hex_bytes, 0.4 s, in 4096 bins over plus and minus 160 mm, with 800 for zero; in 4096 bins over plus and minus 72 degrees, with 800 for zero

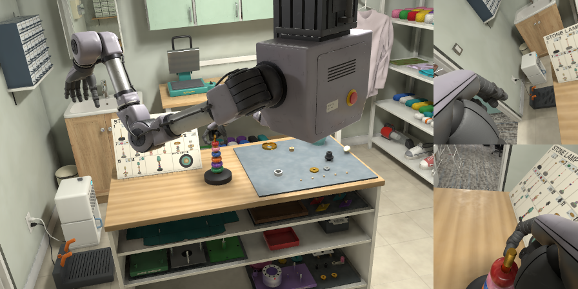R -62 728 1627, -6 92 -38, -94 7 32, 27, tips 15 18 109, 23 74 110, 5 45 62, -12 43 56, -28 40 51. L -455 366 1257, 0 100 0, 64 0 -77, 96, tips 15 12 123, 26 -105 124, 5 -106 125, -16 -106 122, -40 -102 103. Base. Camera 901, -3 41 91, 100 8 0

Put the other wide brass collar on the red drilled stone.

71A7EC73F7FC7F480EB718007FC7FC8068188018007F587D7FF7F186D7FE7F1853800800800800800800000800800800800800800800800800800800800800800800800800800
